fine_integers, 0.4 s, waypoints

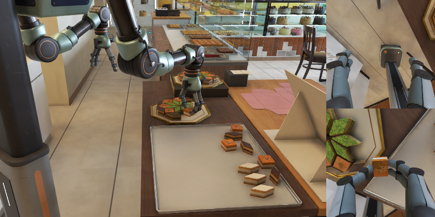R 504 -225 77, 0 0 -100, -18 -98 0, 29, tips 0 -24 145, 12 23 146, -12 23 146. L 437 219 202, 0 0 -100, 0 -100 0, 126, tips 0 75 145, 12 -74 147, -12 -74 147. Base. Camera -404 -768 546, 73 55 -41, 60 -80 1
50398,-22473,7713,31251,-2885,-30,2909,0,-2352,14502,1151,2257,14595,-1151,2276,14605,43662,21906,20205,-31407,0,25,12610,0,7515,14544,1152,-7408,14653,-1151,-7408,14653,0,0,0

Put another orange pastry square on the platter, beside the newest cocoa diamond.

53807,-18662,7366,31371,-1183,-35,1431,0,-1567,14291,1151,1578,14406,-1152,1708,14435,43669,21903,20202,-31417,-1,17,12610,0,7516,14544,1152,-7410,14652,-1151,-7410,14652,12,6,2
